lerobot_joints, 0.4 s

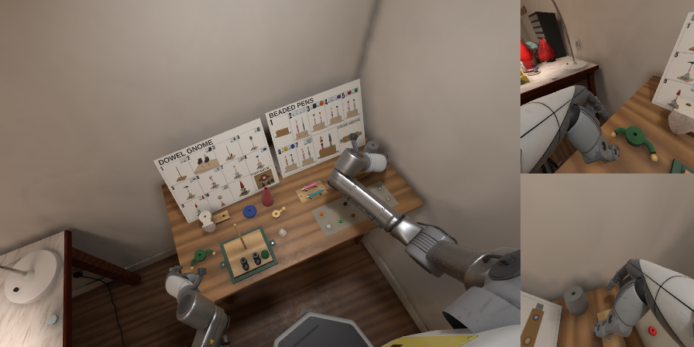R joints 9 23 -5 81 -26 -96 150, 530 -592 108, 43 -42 -80, -71 -71 -2, 43, tips 12 10 134, 16 91 136, 7 47 80, -11 44 71. L joints 10 33 -49 98 -19 -61 124, 588 206 69, 39 -36 -85, -68 -73 -1, 37, tips 13 -14 134, 16 -88 136, 7 -47 80, -11 -43 71. Torso joints 893. Camera 239 44 983, 48 -24 -84, -56 -82 -9
{"right_j1.pos": 9.4, "right_j2.pos": 23.0, "right_j3.pos": -5.4, "right_j4.pos": 80.8, "right_j5.pos": -25.8, "right_j6.pos": -96.3, "right_j7.pos": 150.3, "right_grip.pos": 42, "right_thumb_x.pos": 11.9, "right_thumb_y.pos": 9.8, "right_thumb_z.pos": 134.3, "right_index_x.pos": 15.9, "right_index_y.pos": 91.4, "right_index_z.pos": 135.6, "right_middle_x.pos": 6.9, "right_middle_y.pos": 46.9, "right_middle_z.pos": 80.3, "right_ring_x.pos": -10.8, "right_ring_y.pos": 43.6, "right_ring_z.pos": 70.9, "left_j1.pos": 9.6, "left_j2.pos": 32.8, "left_j3.pos": -49.3, "left_j4.pos": 98.3, "left_j5.pos": -18.9, "left_j6.pos": -61.3, "left_j7.pos": 124.0, "left_grip.pos": 35, "left_thumb_x.pos": 12.7, "left_thumb_y.pos": -14.4, "left_thumb_z.pos": 133.7, "left_index_x.pos": 16.1, "left_index_y.pos": -87.8, "left_index_z.pos": 135.5, "left_middle_x.pos": 6.6, "left_middle_y.pos": -47.0, "left_middle_z.pos": 79.9, "left_ring_x.pos": -10.8, "left_ring_y.pos": -43.4, "left_ring_z.pos": 71.3, "t1.pos": 893.0}

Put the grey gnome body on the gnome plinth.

{"right_j1.pos": 14.8, "right_j2.pos": 24.6, "right_j3.pos": -2.7, "right_j4.pos": 71.8, "right_j5.pos": -24.4, "right_j6.pos": -96.6, "right_j7.pos": 152.3, "right_grip.pos": 42, "right_thumb_x.pos": 11.8, "right_thumb_y.pos": 9.5, "right_thumb_z.pos": 134.3, "right_index_x.pos": 15.7, "right_index_y.pos": 91.1, "right_index_z.pos": 135.5, "right_middle_x.pos": 6.9, "right_middle_y.pos": 46.9, "right_middle_z.pos": 80.3, "right_ring_x.pos": -10.8, "right_ring_y.pos": 43.6, "right_ring_z.pos": 71.0, "left_j1.pos": 9.5, "left_j2.pos": 32.9, "left_j3.pos": -49.3, "left_j4.pos": 98.4, "left_j5.pos": -19.0, "left_j6.pos": -61.3, "left_j7.pos": 124.1, "left_grip.pos": 36, "left_thumb_x.pos": 12.8, "left_thumb_y.pos": -14.9, "left_thumb_z.pos": 134.2, "left_index_x.pos": 16.2, "left_index_y.pos": -87.5, "left_index_z.pos": 135.3, "left_middle_x.pos": 6.6, "left_middle_y.pos": -47.1, "left_middle_z.pos": 79.8, "left_ring_x.pos": -10.8, "left_ring_y.pos": -43.4, "left_ring_z.pos": 70.8, "t1.pos": 892.9}
